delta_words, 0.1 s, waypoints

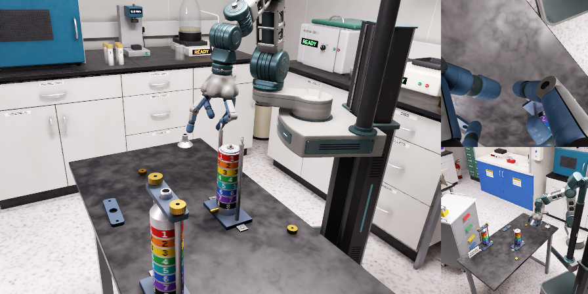R 1 398 1028, -7 100 -5, 50 -1 -87, 47, tips 0 -33 128, 10 0 158, 0 33 127, -87 0 158. Base. Camera 573, 2 42 91, 100 -4 0

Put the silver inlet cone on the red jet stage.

R left 50 down 30 away 140 tipaway 0t500500500i501500501m500500500r500500500
